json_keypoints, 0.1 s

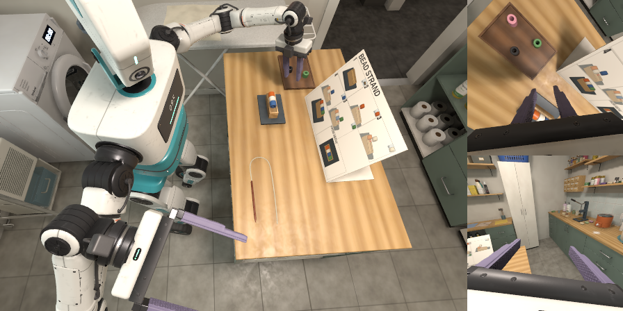R 372 -408 431, 95 -12 -29, -18 -96 -19, 128. L 521 381 124, 21 -6 -98, 87 -45 21, 44. Base. Camera 381 -396 891, -6 43 -90, 99 15 1
{"right": {"points": [258.5, -393.1, 465.5, 385.8, -336.2, 445.0, 358.9, -478.9, 416.3]}, "left": {"points": [496.1, 389.1, 241.2, 548.5, 367.0, 130.8, 493.2, 396.0, 117.3]}, "base": [0.0, 0.0, 0.000]}

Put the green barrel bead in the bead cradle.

{"right": {"points": [258.3, -393.1, 465.6, 385.7, -336.1, 445.1, 358.8, -478.8, 416.4]}, "left": {"points": [500.9, 392.4, 238.6, 557.5, 381.0, 128.6, 505.1, 415.7, 116.7]}, "base": [0.1, 0.0, 0.000]}
